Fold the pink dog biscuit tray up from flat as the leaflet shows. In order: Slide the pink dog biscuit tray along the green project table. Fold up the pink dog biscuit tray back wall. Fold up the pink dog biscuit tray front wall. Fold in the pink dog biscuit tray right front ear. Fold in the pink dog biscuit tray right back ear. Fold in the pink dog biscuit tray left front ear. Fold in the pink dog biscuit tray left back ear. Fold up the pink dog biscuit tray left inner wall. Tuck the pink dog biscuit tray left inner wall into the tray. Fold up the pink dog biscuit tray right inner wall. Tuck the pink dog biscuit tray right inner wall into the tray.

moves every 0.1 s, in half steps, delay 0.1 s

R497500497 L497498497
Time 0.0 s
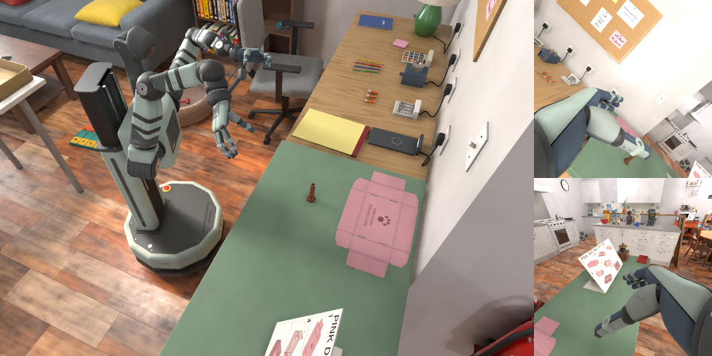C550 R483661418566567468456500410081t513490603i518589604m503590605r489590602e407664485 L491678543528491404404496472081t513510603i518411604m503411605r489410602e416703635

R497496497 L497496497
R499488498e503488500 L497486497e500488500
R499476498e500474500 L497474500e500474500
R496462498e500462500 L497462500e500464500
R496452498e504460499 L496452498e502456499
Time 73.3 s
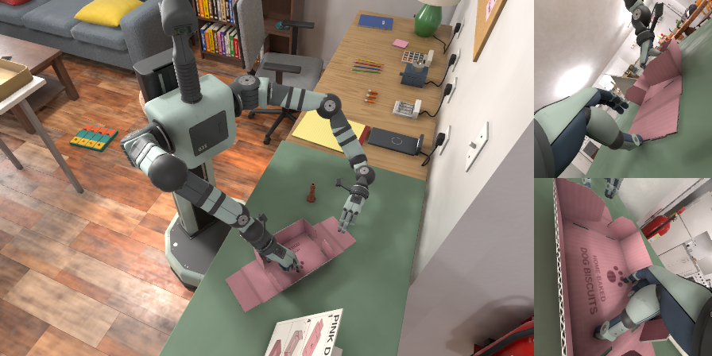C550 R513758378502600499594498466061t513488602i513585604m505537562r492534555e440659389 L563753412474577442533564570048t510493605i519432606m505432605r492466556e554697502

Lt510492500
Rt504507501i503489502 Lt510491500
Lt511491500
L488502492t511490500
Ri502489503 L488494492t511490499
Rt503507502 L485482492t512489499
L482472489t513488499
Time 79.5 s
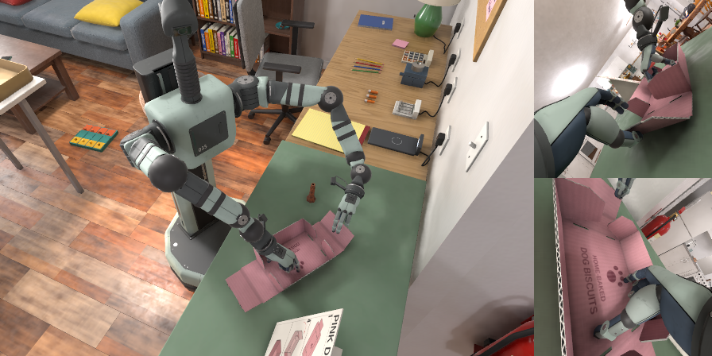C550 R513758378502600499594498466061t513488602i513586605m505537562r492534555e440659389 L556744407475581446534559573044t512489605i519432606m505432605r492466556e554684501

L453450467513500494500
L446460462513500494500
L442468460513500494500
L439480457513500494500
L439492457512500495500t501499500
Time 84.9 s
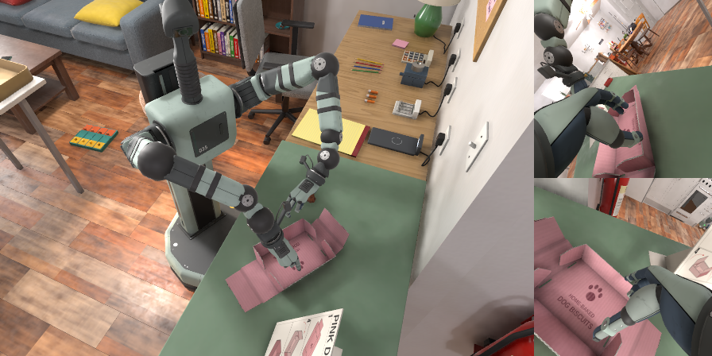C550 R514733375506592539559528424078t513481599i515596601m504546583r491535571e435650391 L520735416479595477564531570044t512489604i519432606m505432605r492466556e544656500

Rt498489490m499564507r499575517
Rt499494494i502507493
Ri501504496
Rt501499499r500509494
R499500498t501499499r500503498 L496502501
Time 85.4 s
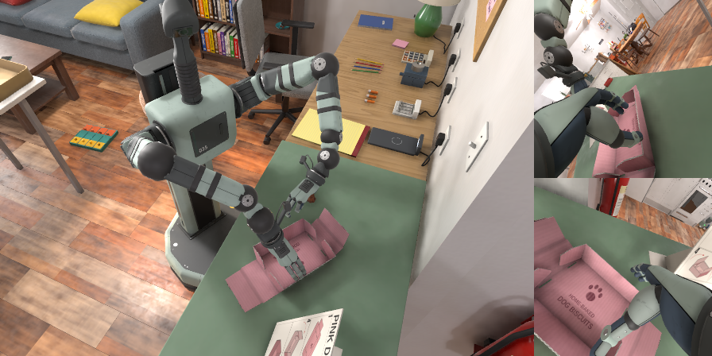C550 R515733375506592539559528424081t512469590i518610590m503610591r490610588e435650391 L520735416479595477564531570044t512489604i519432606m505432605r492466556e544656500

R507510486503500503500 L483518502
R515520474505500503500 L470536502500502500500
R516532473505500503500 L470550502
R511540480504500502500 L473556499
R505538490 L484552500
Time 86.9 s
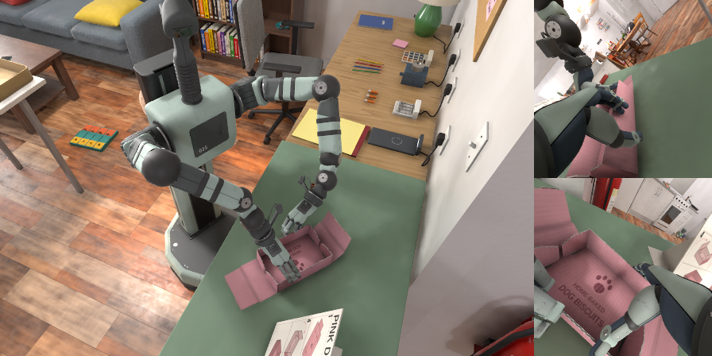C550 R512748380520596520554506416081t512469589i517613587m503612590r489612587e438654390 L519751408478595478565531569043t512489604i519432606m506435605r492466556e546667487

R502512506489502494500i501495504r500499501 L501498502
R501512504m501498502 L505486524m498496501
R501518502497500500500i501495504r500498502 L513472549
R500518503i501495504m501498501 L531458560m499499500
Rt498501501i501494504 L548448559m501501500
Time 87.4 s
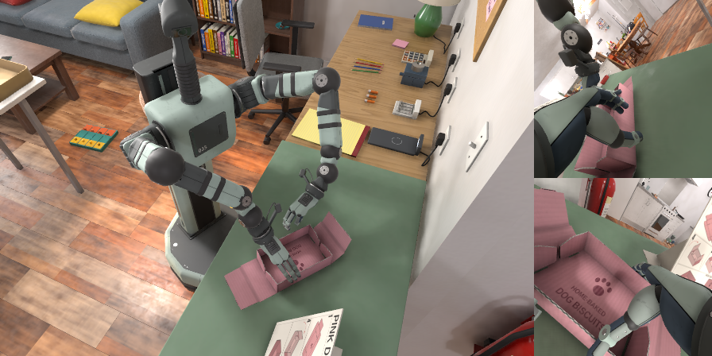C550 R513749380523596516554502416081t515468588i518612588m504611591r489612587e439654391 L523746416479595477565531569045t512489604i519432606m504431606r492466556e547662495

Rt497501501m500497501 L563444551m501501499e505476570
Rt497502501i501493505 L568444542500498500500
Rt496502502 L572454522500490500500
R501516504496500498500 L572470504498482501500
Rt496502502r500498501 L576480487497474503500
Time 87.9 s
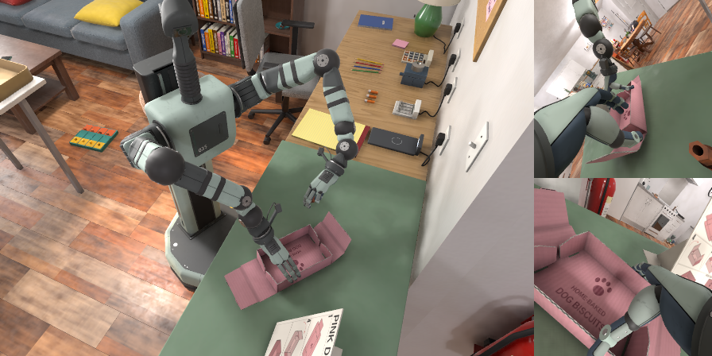C550 R513749380523596516554502416081t514468588i518611588m503611591r489611588e439654391 L541733425480595475560532574045t512489604i519432606m505432605r492466556e547658510

Rt496502502i501493505 L578488477495468504500
Rt495502502 L581490475494464502500
Rt495503502i501492505m501498500r501498501 L578492475494464502500
L562492481496472501500
Ri501492506 L544494486498480501500
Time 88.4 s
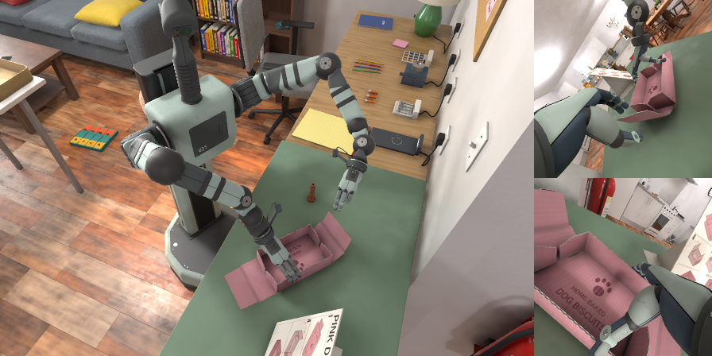C550 R513749380523596517553502415081t513468588i518611589m503611590r490610588e439654391 L563730418487593466533537587045t512489604i519432606m505432605r492466556e550663511

Rt495503503 L522496492
Ri501492506m500498501r500499501 L506498498
hold
R498518504i501491506
L499506498497498500500
Rt495504503 L503534495490494503500
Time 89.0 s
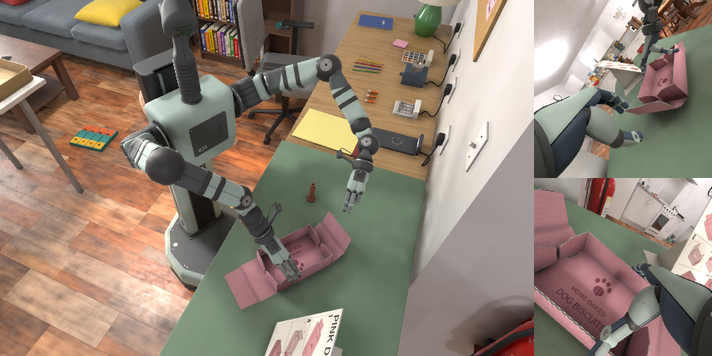C550 R513749380523596517553502415081t513468588i518611589m503611590r489611588e439654391 L565730418488593465531537588045t512489604i519432606m505432605r492466556e550664511

L508564491481492506500
Ri501490506 L508576488478494508500
Rt495504504m500498502 L503570485478498508500
Rr501499501 L486538478481510506500
L471506472485524505500
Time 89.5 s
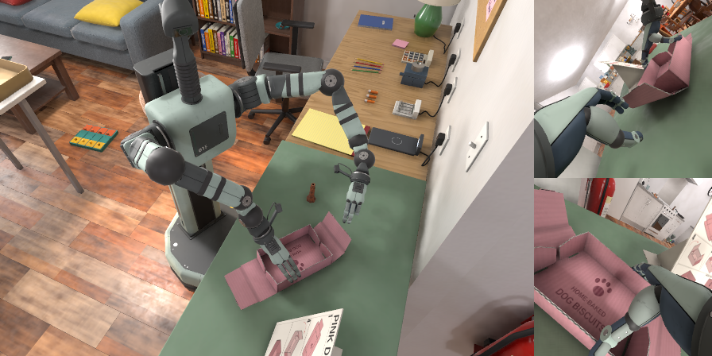C550 R513749380523596516553502415081t513468588i518611589m503611591r489611588e439654391 L565746413483584449527554580045t512489604i519432606m505432605r492466556e554682507

L465484472491532502500
L469478476498534501500
Rt495505505i501490507 L472474477500536500500
L473476475502536499500
L473480475503534497500
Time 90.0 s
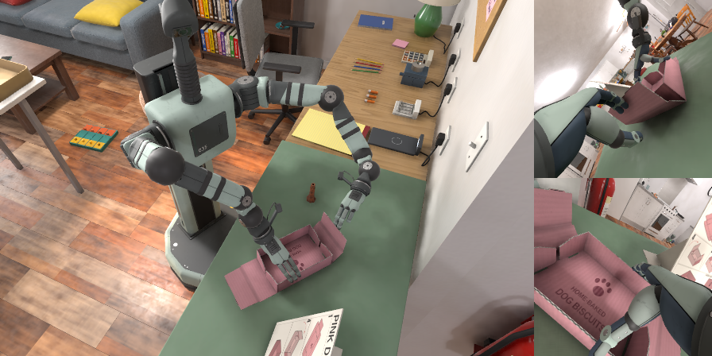C550 R513749380523596516553502415081t513468588i518611589m503611591r490611588e439654391 L557741407467582453547557567044t512489604i519432606m505432605r492466556e553689496

Rm501498500 L471484475503532497500
Rr500499500 L469488474505532496500
Ri501489506 L465492472506532495500i501500500
Rt495506505 L461498470508530491500
L458504470508526488500
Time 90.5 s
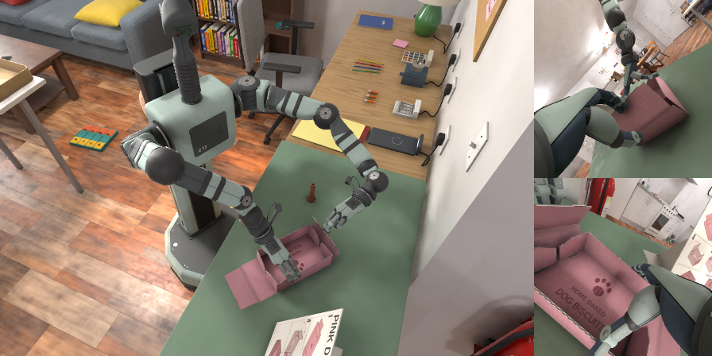C550 R513749380523596517553502415081t513468589i518611589m504610591r490611587e439654391 L549738400459585469568552552044t512489604i520433605m505432605r492466556e547696481

L454514471511518482500
Rm500499501r500500501 L451524474516508476500
Ri500489507 L462532480516502473500
Rt494506505 L477536488518500472500t500498500i500502500m500501500
L492536497516500470500t500495500i500506500m500505500
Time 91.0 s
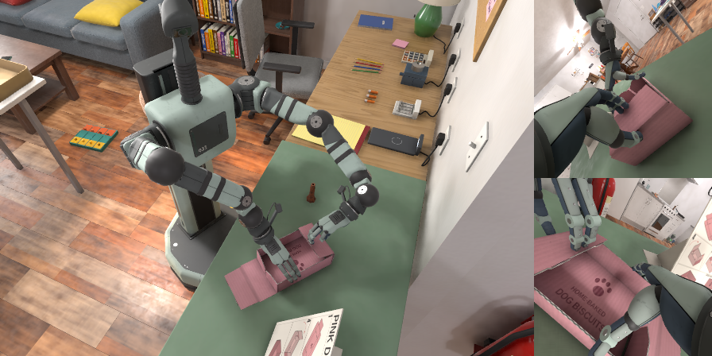C550 R513749380523596517553502415081t513468588i518611589m504611591r490612588e439654391 L539744394473595485582531549045t512489604i520433605m505432605r492466556e541688470

L501532502516500470500t500499500i500509500m500508501
R498518504 L508524503516498473500i500511500m500511500
Rt494507505 L512514505513498478500t501493499i499502499m500500499
Ri500488508 L512508508510500484500i499499499m500498499r500500498
L512506508505500490500t501490499i499503499m500502499
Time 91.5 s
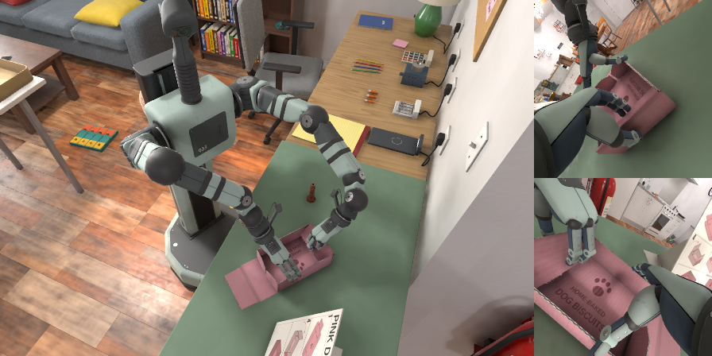C550 R513749380523596517554502416081t513468588i518610589m504611591r490611588e439654391 L541751395497600498585504552034t513485604i520440605m506438605r492466556e535680465

Rm499498500r499499500 L507502505502500496500
Ri500488507 Lr500499499
Rr499499500 Lt500497500i500505500m500503500
Rm499499501 Lt500497500m500503500r500500499
Rt494508506 Li499505499r500500499
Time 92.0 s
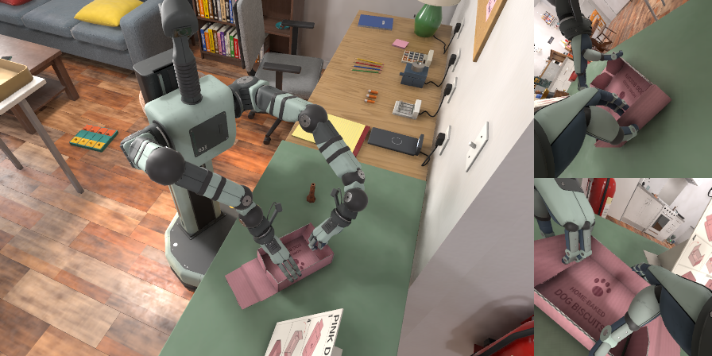C550 R513749380523596517554502416081t513468588i519610590m503610591r489611588e439654391 L542751396500600500586500552022t514476604i520442606m506441605r492466553e535680465

Ri499489506 Lt500497500i499505499m500503500
Lt500497500i499505499m500503500
Ri498489506 Li500505499m500503499
Rr500500501 L498502501t500496499i500505499m500503499
L498504501t500495499i500506499m500504499
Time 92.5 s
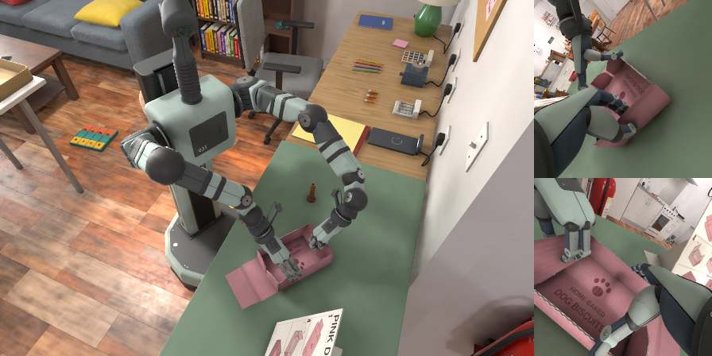C550 R513749380523596517554502416081t513468588i518610590m503610591r489611588e439654391 L542751396500600500586500552017t514474604i520445605m506444605r492466552e535680465

Rm500500501 L498504501t500493498
Rt494509507r501499500 Lt500492498i499506499m499504499r500500499
Ri498489506 Lt500491497i499506498m499504499
Rm501499500 Lt500490497i499507498
Lt501489497i499507498m500504499r500500499
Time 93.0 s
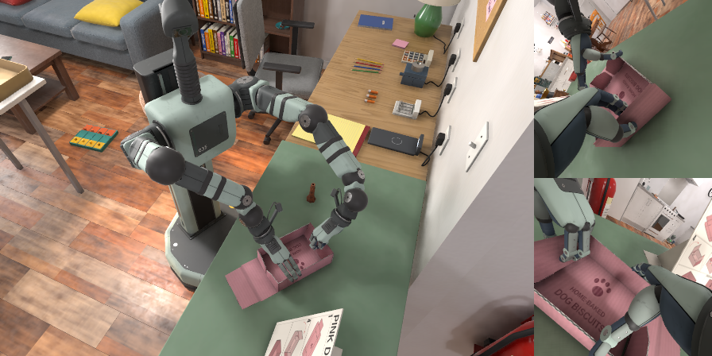C550 R513749380523596517554502416081t513468588i518610590m503611591r490611588e439654391 L542752396500600500585500552013t513472603i520447605m505447604r492466552e535680465

Lt501488496i499507498m500505498
Lt501487496i499508498
L497502500t501486495i499509497m500506498
L497504500t502485495r500499499
Lt502483494i498510497m500506498
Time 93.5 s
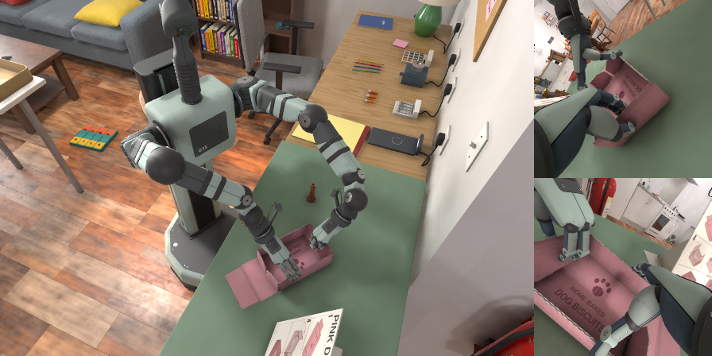C550 R513749380523596517554502416081t512468588i518610590m503611591r490611588e439654391 L542752396500600500585500552010t513472603i520449605m505448604r492466551e535680465

Rm500499499 Lt502482494m500506498
Lt502482493i498510497m500507498r500500499
Rt495510508 Lt502481492i499511496m499507497
Lt502480492m499507497
Rm501500501r500500501 Lt502480491m499507496r500500499
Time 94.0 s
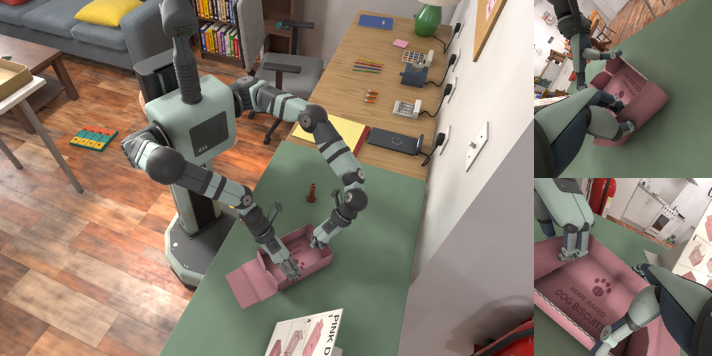C550 R513749380523596517554502416081t512468588i518610590m503610590r490611588e439654391 L543752396500600500585500552007t513470603i520450605m505450604r492465549e535680465

Ri498490506 Lt503479490i498511495m500508496
L496504498
Rm500499501 Lt503478489i497512495m500508496
Ri499489507 L493504498
Rr500499500 L493504498t503477489i498513495m499509496r500499499
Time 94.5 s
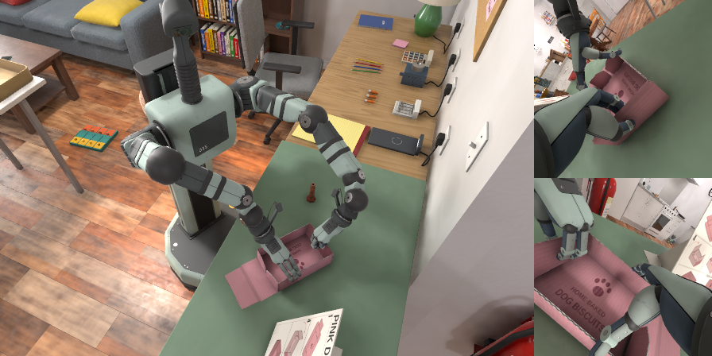C550 R513749380523596517554502416081t512468589i517610589m504611591r489612588e439654391 L543752396500600500585500552004t513468602i519451604m505451603r492465548e535681465

Rt496510507
Lt503476488i498513494
hold
hold
hold
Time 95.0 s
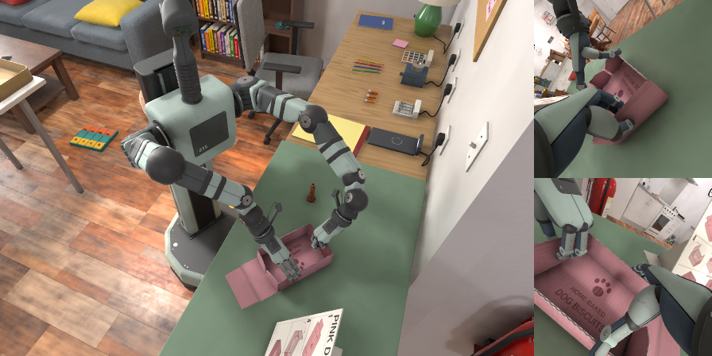C550 R513749380523596516554502416081t513468588i517610590m504611591r489611588e439654391 L543752396500600500585500552003t513468602i520453604m505452603r492464548e535681465

R497492500t496511508m499499501
R497464500
R498444501i500491505
R497442503t501500500i501499500m500500499 L496504501
R498460501t503493495i501508495 Lt503478489i497517493m500511495r500500499
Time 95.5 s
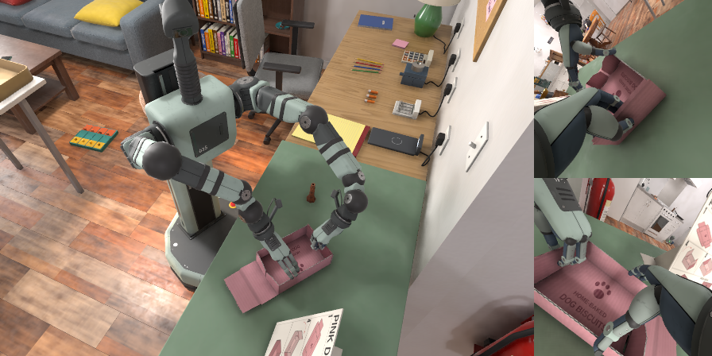C550 R513741380523596515554501416081t509478596i516600596m503610592r489611588e435648394 L542753395500600500586500552001t514465601i520452604m505452604r491464547e535681465

Rt503491493i501509494
Rt502493495i501507496
Rm500501500
hold
hold
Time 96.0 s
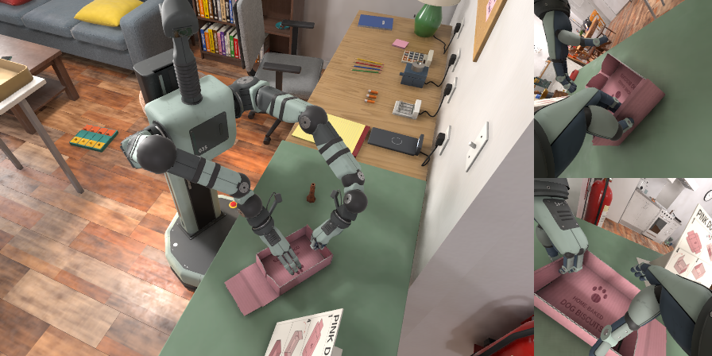C550 R513737380523596515554500416081t512469589i518610590m503611591r489611588e435647394 L542752395500600500586500551000t513465601i517452605m505452604r491463547e535681465

R500500500
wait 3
L498508504t501484493i501513494m499508496
L498510504t501489496i501511495m499505497
L500516503t500493498i501509497m500504498
R501500502 L498520504t500495499i499507498m500502499
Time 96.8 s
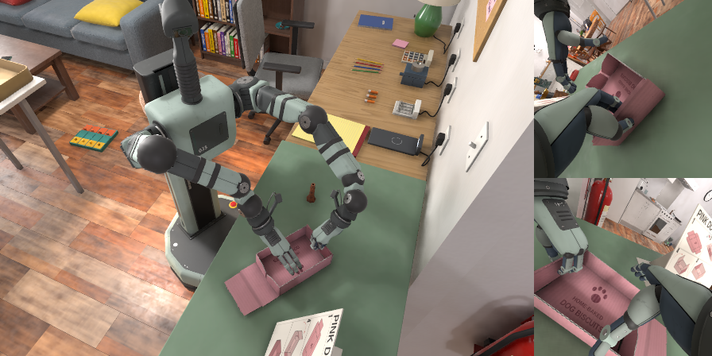C550 R513737380523596515554500416081t512469589i518610590m503611591r489611588e435647394 L542753395500600499586500552001t513466602i520453605m505452604r491463546e535681465

L500524506t499495499i499505498m501500500
L501526507503500500500t499496499i499504498
L501526507t500495498i499502499
L498522504t501494498i500501500
Lt501494498
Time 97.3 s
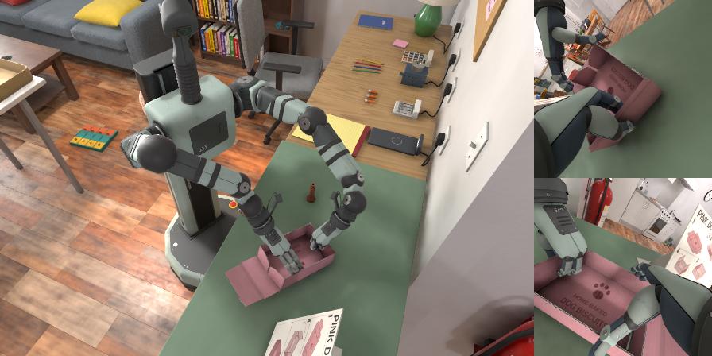C550 R513737380523596515554500416081t512469589i518610590m503611591r490611588e435647394 L542755395501600499586500551004t512470604i519454604m506453603r492464545e535682464

Li500501500
Rr499500500 Lr500500503
Lt501495499i500501500
Lm499499501
hold
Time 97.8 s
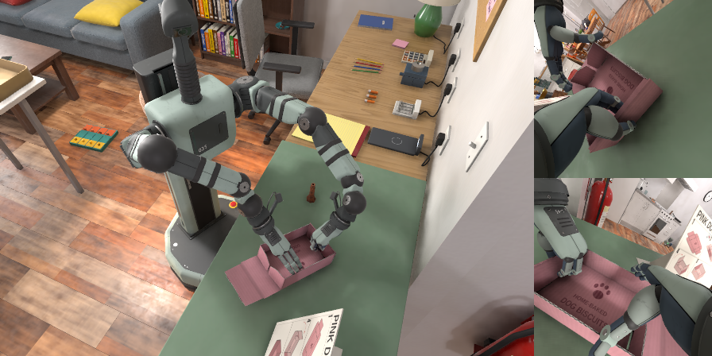C550 R513737380523596515554500416081t512469589i518610590m503611591r490611587e435647394 L542755395501600499586500551004t513470604i520453605m506453603r492464544e535682464

hold
hold
Rr499500501 Lt500494498
Li499500500
L498508507t500498499i499500500r500500501
L498498507t500501500i501500500r500500501
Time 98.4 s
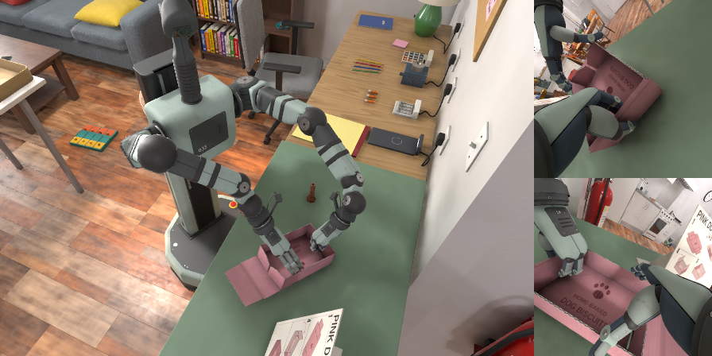C550 R513737380523596515554500416081t512469589i518610590m503611591r490612588e435647394 L542755395501600499586499551005t513471604i519453605m505452604r492464545e535682464

Rr499499500 L498490504i501500500m500499500r501500500
Rr499499500 L498482504t500501500i500499500r500501500
L498482504i500499500m500498500r500500499
Rr500501500 Lt500499500i500499500
hold
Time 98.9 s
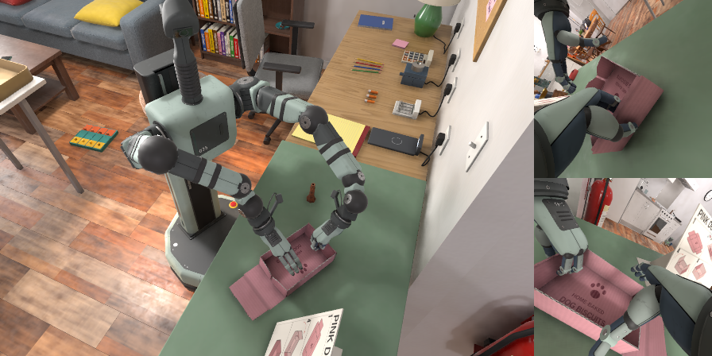C550 R513738380523596515554500416081t512469589i518610590m503611591r489610588e435647394 L542752395500600500586500552011t513474604i520451605m505451604r492464545e535680465

Li500500499r500500501
Lt500498499
L497498503
Rt500504504i501495505m501497503r500494503
Rt500510509i502488510m501490508r500464509 Lt500498499i499502500
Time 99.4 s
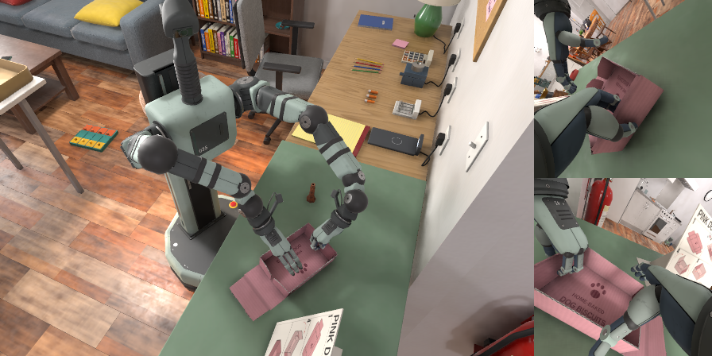C550 R513738380523596515554500416081t512469589i518610590m503611591r489611588e435647394 L542752395500600500586500552011t513474604i520450605m505450604r492464545e535680465

Rt501516512i502482513m502484512r501430491
Rt501517510i501487508m502483511r502433471
Ri500489505m501487507r506460462 Lr500500499
Li500502499
Rt499503501 Lt500497500
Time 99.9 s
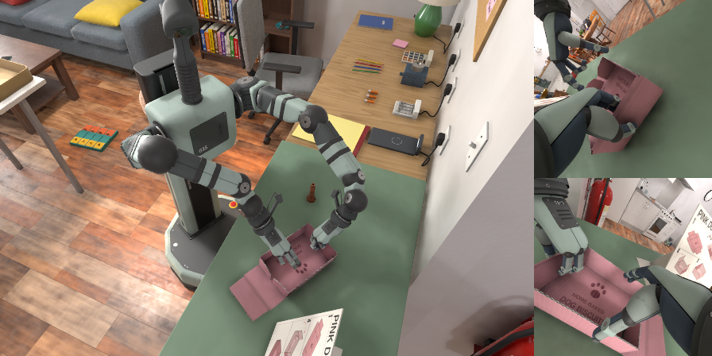C550 R513738380523596515554500416081t513488603i520591603m505591604r492535564e435647394 L542752395500600500586500552011t513474604i520451605m505450604r492464545e535680465

Rr500499495
Rr500500496
hold
Lr500500501
Lt499498499
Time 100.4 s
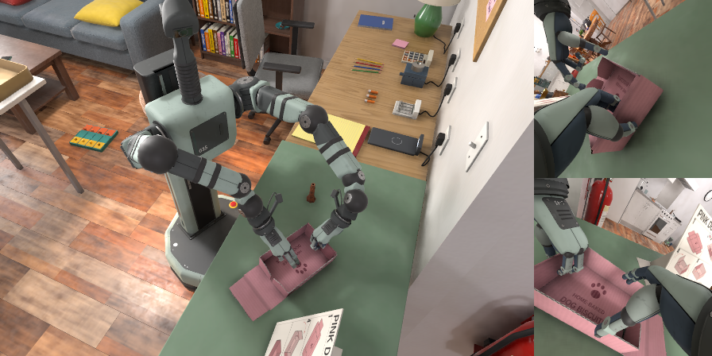C550 R513738380523596515554500416081t512490603i520589604m505590605r492534555e435647394 L542752395500600500586500552010t513473604i520451605m505450604r492464544e535680465

hold
hold
hold
hold
hold
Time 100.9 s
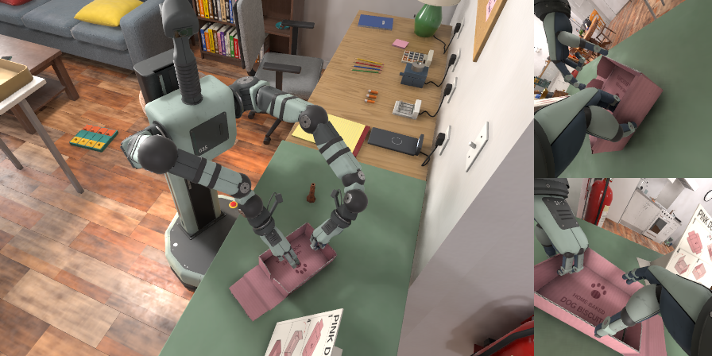C550 R513738380523596515554500416081t512490603i520589604m505590605r492534555e435647394 L542752395500600500586500552010t513473604i520451605m505450604r492464545e535680465

Li500502500
Lt500499500
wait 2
Li499502499
hold
Li499501499
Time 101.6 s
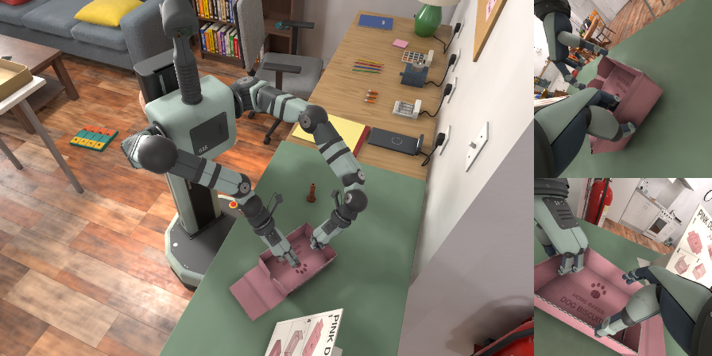C550 R513738380523596515554500416081t512490603i520589604m505590605r492534555e435647394 L542752395500600500586500552010t513473604i520452605m505450604r492464545e535680465

hold
Lt501498499
Li500501500
Lr500500499
hold
hold
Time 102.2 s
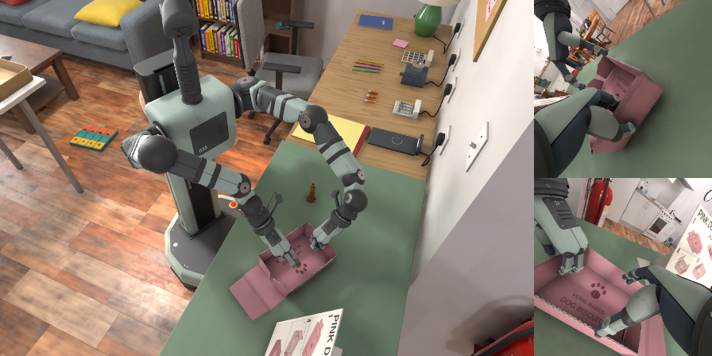C550 R513738380523596515554500416081t512490603i520589604m505590605r492534555e435647394 L542752395500600500586500552010t513473604i520451605m505450604r492464545e535680465

Li500501500
Lt500498500
Li501501500
Lr500500501
hold
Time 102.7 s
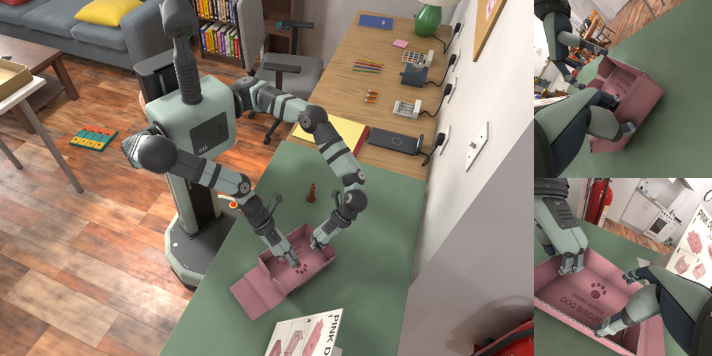C550 R513738380523596515554500416081t512490603i520589604m505590605r492534555e435647394 L542752395500600500586500552010t513473604i520451605m505450604r492464544e535680465

hold
hold
Lt500499500i499501499
hold
hold
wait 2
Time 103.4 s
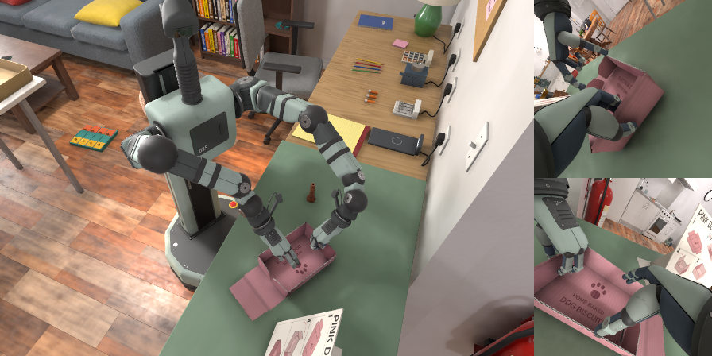C550 R513738380523596515554500416081t512490603i520589604m505590605r492534555e435647394 L542752395500600500586500552010t513473604i520451605m505450604r492464545e535680465

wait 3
R499500498497490503500
R499500496494478505500
R501500492491472505500 Lt500498499
R502500493491470505500
R502502493490468506500
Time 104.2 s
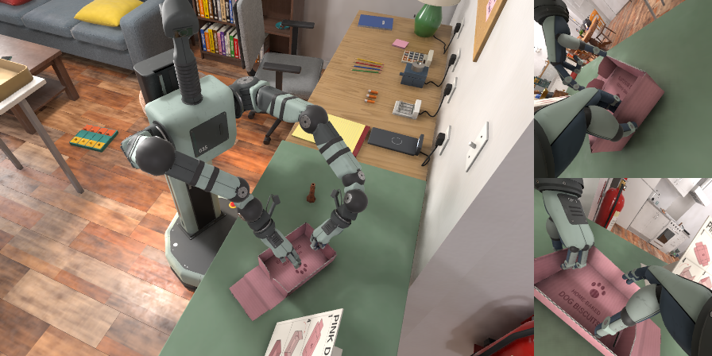C550 R514738378517598513569498427081t512490603i520589604m505590605r492534555e434647393 L542752395500600500586500552010t513473604i520451605m505450604r492464545e535680465

R502502493490466506500
R501502492491466508500
R501504492491466508500
R502502493490466506500 Li500501500r500500499
R502502493490466506500 Lt499499500
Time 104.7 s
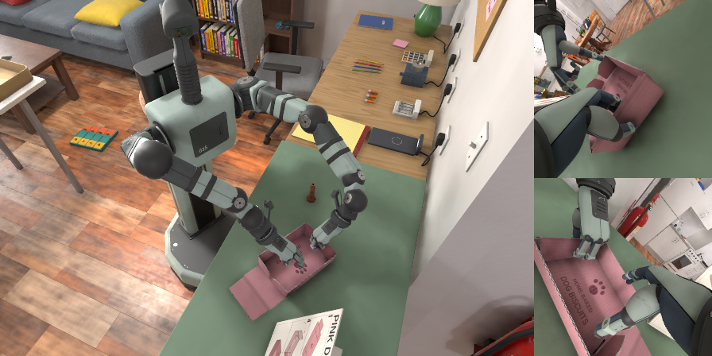C550 R514739376507600507588498453081t512490603i520589604m505590605r492534555e433649391 L542752395500600500586500552010t513473604i520451605m505450604r492464545e535680465

R502502493490468506500
R500506494490470506500
R502526496492476507500
R500550497495482504500 Li499501500r500500501
R500568500
